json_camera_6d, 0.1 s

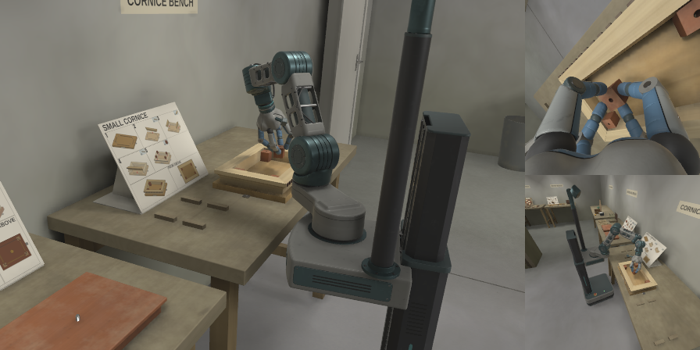R 63 -107 1794, 28 80 52, -94 12 32, 33, tips 0 -26 157, 25 0 157, 0 26 157, -27 0 157. Base. Camera 642, 5 -94 -34
{"arm": {"position": [0.063, -0.107, 1.794], "rotation": [-0.190, 0.581, -0.792, -0.940, 0.123, 0.317], "gripper": 0.033, "thumb": [0.000, -0.026, 0.157], "index": [0.025, 0.000, 0.157], "middle": [0.000, 0.026, 0.157], "ring": [-0.027, 0.000, 0.157]}, "base": [0.000, 0.000, 0.000]}

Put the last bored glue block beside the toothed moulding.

{"arm": {"position": [0.106, -0.119, 1.837], "rotation": [-0.278, 0.574, -0.770, -0.910, 0.100, 0.403], "gripper": 0.018, "thumb": [0.000, -0.016, 0.153], "index": [0.010, 0.000, 0.151], "middle": [0.000, 0.011, 0.151], "ring": [-0.011, 0.000, 0.151]}, "base": [0.000, 0.000, 0.000]}
